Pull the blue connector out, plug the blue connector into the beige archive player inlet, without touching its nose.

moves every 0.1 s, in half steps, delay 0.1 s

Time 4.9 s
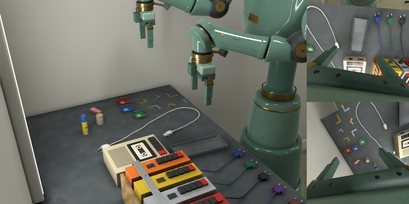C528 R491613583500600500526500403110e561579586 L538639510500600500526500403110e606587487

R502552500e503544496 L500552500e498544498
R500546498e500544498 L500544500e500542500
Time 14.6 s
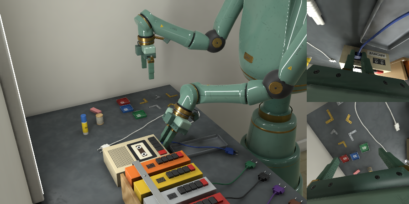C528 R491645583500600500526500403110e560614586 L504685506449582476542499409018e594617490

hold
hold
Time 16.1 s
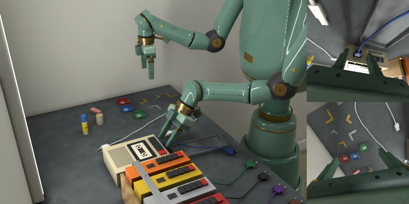C528 R491645583500600500526500403110e560614587 L507680508448582477541500409060e597618489

L542420517500498500510
L538416516e537508508
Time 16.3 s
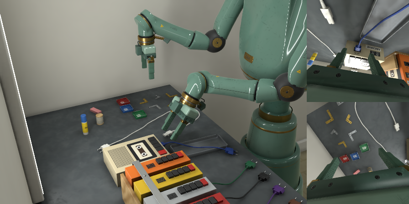C528 R491645583500600500526500403110e560614587 L511672509448582477541500409070e603620490

L530424512e520504500
L525440509498500500500e512502500
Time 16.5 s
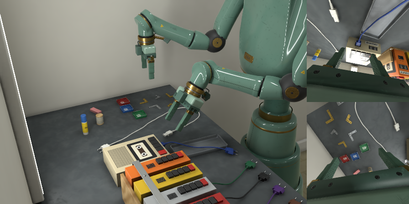C528 R491645583500600500526500403110e560614587 L515664511448582477541501409070e607621491

L517460508e509502506
L507480504
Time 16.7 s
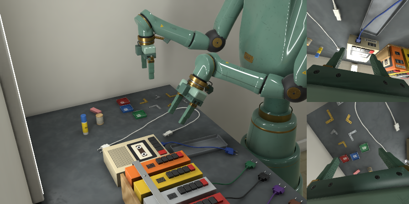C528 R491645583500600500526500403110e560614586 L517658512448582477541500409070e609621491

hold
hold
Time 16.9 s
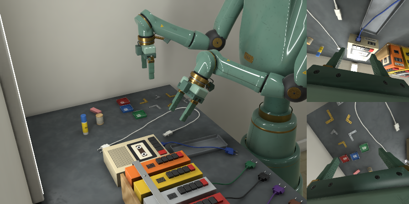C528 R491645583500600500526500403110e560614586 L517657512448582477541500409070e609622492

hold
hold
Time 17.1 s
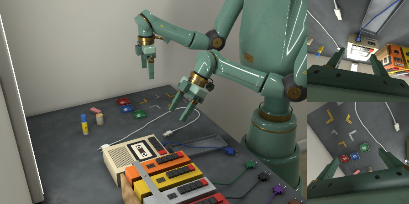C528 R491645583500600500526500403110e560614586 L517657512448582476541500409070e609622492

hold
hold
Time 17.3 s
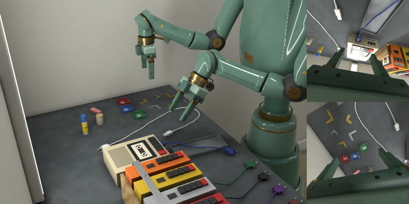C528 R491645583500600500526500403110e560614586 L517657512448582476541500409070e609622492

hold
hold
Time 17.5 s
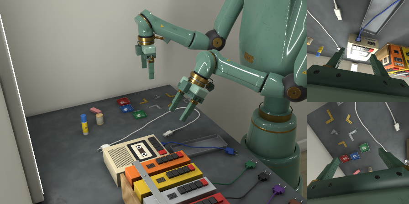C528 R491645583500600500526500403110e560614587 L517657512448582476541500409070e609622492

hold
hold
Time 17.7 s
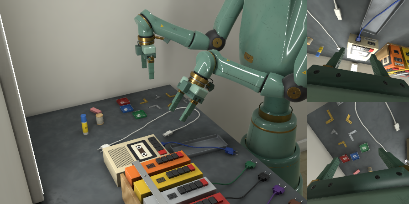C528 R491645583500600500526500403110e560614587 L517657512448582476541500409070e609622492

done
